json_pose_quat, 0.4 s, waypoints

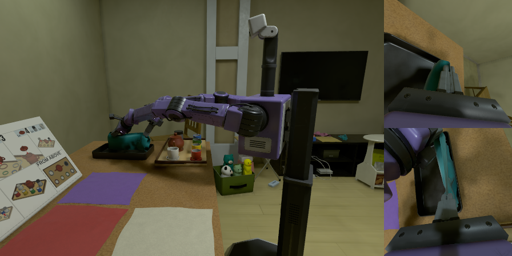R 680 125 106, 42 36 -83, 38 -90 -20, 2. L 855 203 105, 84 -4 -55, 32 -77 55, 2. Base. Camera -135 1045 410, 48 -85 -22, -87 -49 -1
{"right": {"position": [0.680, 0.125, 0.106], "rotation": [0.150, -0.943, -0.162, -0.250], "gripper": 0.002}, "left": {"position": [0.855, 0.203, 0.105], "rotation": [0.176, 0.831, 0.288, 0.443], "gripper": 0.002}, "base": [0.000, 0.000, 0.000]}

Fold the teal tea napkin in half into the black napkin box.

{"right": {"position": [0.665, 0.157, 0.066], "rotation": [0.172, -0.942, -0.154, -0.243]}, "left": {"position": [0.843, 0.236, 0.064], "rotation": [0.140, 0.852, 0.269, 0.426]}, "base": [0.000, 0.000, -0.001]}
